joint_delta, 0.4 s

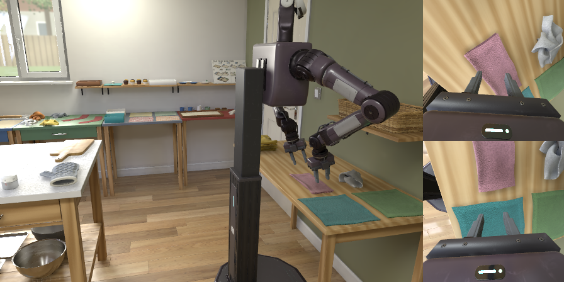R joints 46 58 -120 126 -2 -55 21, 221 -140 111, 27 14 -95, 96 -5 26, 42. L joints 36 52 -112 123 9 -64 -29, 238 107 111, 35 -10 -93, 75 -56 34, 50. Torso joints 932. Base. Camera -589 -1359 676, 21 94 -27, 98 -22 0

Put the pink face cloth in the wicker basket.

R525598540499364609541500 L467461623477253474491500 B500500500
